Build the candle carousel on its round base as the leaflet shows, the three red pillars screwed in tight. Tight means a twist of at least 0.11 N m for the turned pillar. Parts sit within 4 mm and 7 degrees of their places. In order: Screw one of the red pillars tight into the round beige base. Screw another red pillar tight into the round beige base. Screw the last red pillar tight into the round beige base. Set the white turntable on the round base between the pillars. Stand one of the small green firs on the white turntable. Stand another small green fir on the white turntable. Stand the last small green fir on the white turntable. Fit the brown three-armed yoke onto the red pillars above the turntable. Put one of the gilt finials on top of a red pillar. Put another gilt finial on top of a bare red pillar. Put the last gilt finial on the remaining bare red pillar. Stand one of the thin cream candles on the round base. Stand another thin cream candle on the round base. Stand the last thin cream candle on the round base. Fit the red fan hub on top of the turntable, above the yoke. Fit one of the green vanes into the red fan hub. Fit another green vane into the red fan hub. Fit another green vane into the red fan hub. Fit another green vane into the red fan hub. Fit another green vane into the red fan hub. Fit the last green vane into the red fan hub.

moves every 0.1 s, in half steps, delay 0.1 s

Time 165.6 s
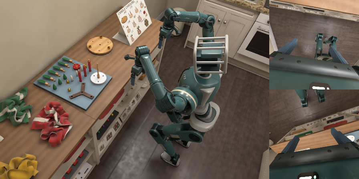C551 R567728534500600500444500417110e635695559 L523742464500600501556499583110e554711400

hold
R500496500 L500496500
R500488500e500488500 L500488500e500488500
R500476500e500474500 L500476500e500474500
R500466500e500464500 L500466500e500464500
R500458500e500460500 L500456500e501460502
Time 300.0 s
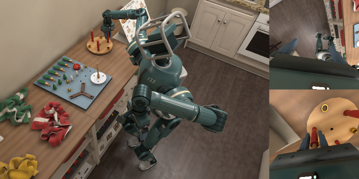C551 R463788617500600499427500432029e527709584 L517697356500600500456499590110e588667352

R500500500500588500500e497494500
R500500500502602499500
R501500502502602499500
R501500502500602500500
R501500502502602499500e494492499
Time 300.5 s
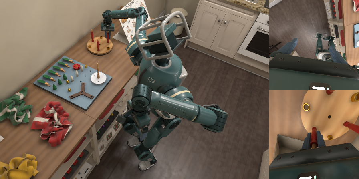C551 R463788617500600499400500506019e526707584 L517697356500600500456499590110e588666352

R501500502502602499500
R501500502502602499500
R501500502500602497500
R501500502500602497500
R501500502500602497500e490488497
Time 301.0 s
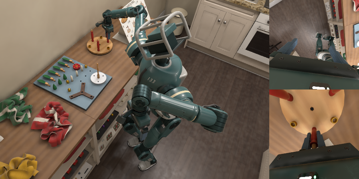C551 R463788617499600499449500586019e524703583 L517697356500600500456499590110e588666352

R500498500500602497500
R500498500500602497500
R502498499500602497500
R502498499500602497500e488488497
R500498500499602498500
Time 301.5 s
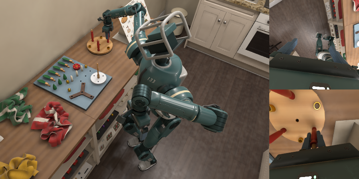C551 R463788617499600500543500590019e521699582 L517697356500600500456499590110e588666352

R500498500499602498500
R500498500499602498500
R500498500499602498500
R500498500499594498500e484490495
R499498498499558498500
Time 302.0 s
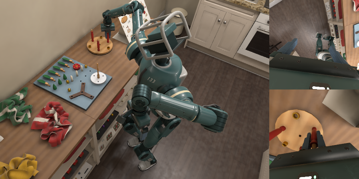C551 R463788617499600500599501515019e517694580 L517697356500600500456499590110e588666352

R500498497499520498500
hold
R500498500
hold
R500498500499492498510
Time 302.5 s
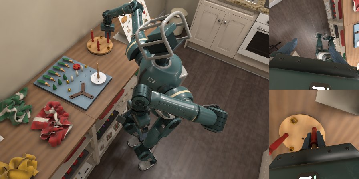C551 R463788617500600500600500498019e516694580 L517697356500600500456499590110e588666352

R500498497499456498500
R502500499499418498500
R500502500499402498500
R500502500499398498500e518520507
R500500500500398500500
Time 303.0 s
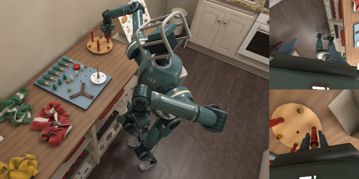C551 R463788617501600500582499557029e518696581 L517697356500600500456499590110e588666352

R502500499500398500500
R502500499500398500500
R500500500500398500500
R501500502499398498500e516520505
R501500502499398498500
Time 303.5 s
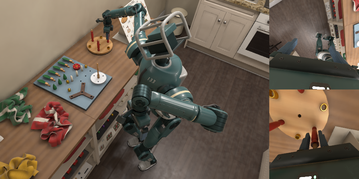C551 R463788617500600501499499600029e522700582 L517697356500600500456499590110e588667352

R498500501500398500500
R500500500500398500500
R500500500500398500500
R500500500500398500500
R500502500500398500500e512518503
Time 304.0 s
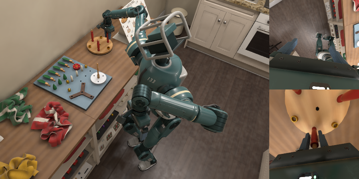C551 R463788617499600501416499555029e525704583 L517697356500600500456499590110e588666352

R500502500500398500500
R499500498499398498500
R499500498499398498500
R499500498500398500500e507516502
R500500500500404500500
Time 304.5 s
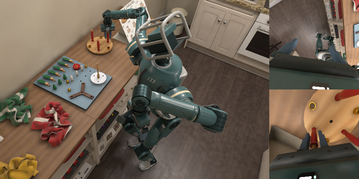C551 R463788617499600500408499461029e527707584 L517697356500600500456499590110e588666352

R501500502500440500500
R500500500
R500500500500498500500
hold
R500500500500508500471
